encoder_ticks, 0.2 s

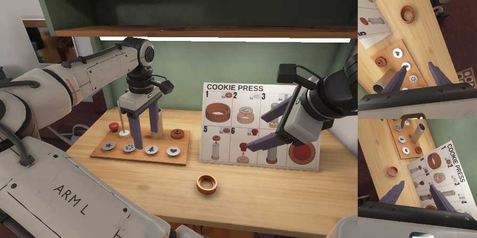R joints 138 -2 -98 96 -80 61 -152, 417 173 224, 54 34 -77, 83 -35 43, 88. L joints -8 116 16 94 112 -92 -90, 403 495 156, 8 5 -100, -98 18 -7, 76. Torso joints 277. Base. Camera -8 272 492, 83 24 -51, 27 -96 -1
3615,2027,931,3140,1134,2739,322,88,1961,3364,2234,3115,3327,1004,1026,76,277,0,0,2048

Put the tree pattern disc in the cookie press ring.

3566,2027,910,3214,978,2578,326,88,1902,3345,2263,3111,3285,1048,783,76,276,0,0,2048
